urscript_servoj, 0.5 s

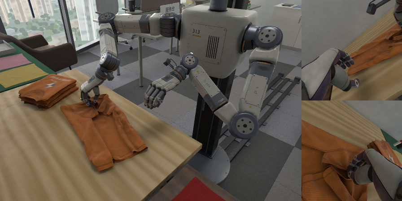R joints 83 73 -103 121 38 -74 95, 496 -369 831, 1 -1 -100, 83 -55 2, 0, tips 16 45 121, 21 59 125, 4 57 123, -12 56 122, -28 57 109. L joints 40 9 -74 131 -14 -103 60, 414 -71 906, 41 -11 -91, -88 23 -42, 44, tips 14 -17 124, 21 -76 125, 4 -76 125, -13 -77 122, -28 -78 109. Torso joints 632. Base. Camera 978 353 1387, -66 -51 -55, -61 79 0
servoj([1.4553, 1.2782, -1.8009, 2.1176, 0.6701, -1.2863, 1.6525]) # right
rq_move(255) # right
set_thumb([0.016, 0.045, 0.121]) # right
set_index([0.021, 0.059, 0.125]) # right
set_middle([0.004, 0.057, 0.123]) # right
set_ring([-0.012, 0.056, 0.122]) # right
set_little([-0.028, 0.057, 0.109]) # right
servoj([0.7008, 0.1615, -1.2953, 2.2902, -0.2482, -1.8052, 1.0462]) # left
rq_move(139) # left
set_thumb([0.014, -0.017, 0.124]) # left
set_index([0.021, -0.076, 0.125]) # left
set_middle([0.004, -0.076, 0.125]) # left
set_ring([-0.013, -0.077, 0.122]) # left
set_little([-0.028, -0.078, 0.109]) # left
set_torso([0.632])
set_base([0.000, 0.000, 0.0000])

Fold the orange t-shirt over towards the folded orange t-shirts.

servoj([1.4407, 1.2803, -1.8058, 2.1293, 0.6516, -1.2861, 1.6701]) # right
rq_move(196) # right
set_thumb([0.015, 0.027, 0.125]) # right
set_index([0.021, 0.065, 0.126]) # right
set_middle([0.004, 0.066, 0.126]) # right
set_ring([-0.012, 0.066, 0.122]) # right
set_little([-0.027, 0.067, 0.109]) # right
rq_move(138) # left
set_thumb([0.015, -0.018, 0.124]) # left
set_index([0.021, -0.075, 0.125]) # left
set_ring([-0.013, -0.076, 0.122]) # left
set_base([0.000, 0.000, 0.0003])
